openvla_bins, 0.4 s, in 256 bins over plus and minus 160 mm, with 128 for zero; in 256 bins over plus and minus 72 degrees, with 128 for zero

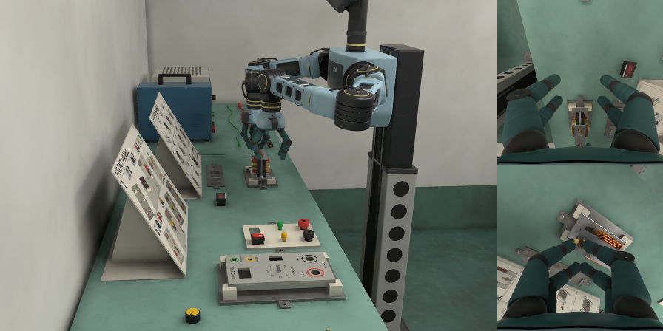R 22 -71 1894, -1 95 32, 61 25 -75, 8, tips 19 -13 131, 19 11 130, -19 6 127, -19 -6 128. L 64 -35 1627, -1 95 31, -100 2 -9, 55, tips 19 36 131, 19 -35 131, -19 -35 131, -19 36 131. Base. Camera 635, 1 -95 -31

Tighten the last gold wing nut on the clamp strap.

128 128 129 128 136 131 36 128 128 128 128 128 128 128 128 128 128 128 128 128 128 128 128 128 128 128 128 128 128 128 128 128 128 128 128 128 128 128 128 128 128
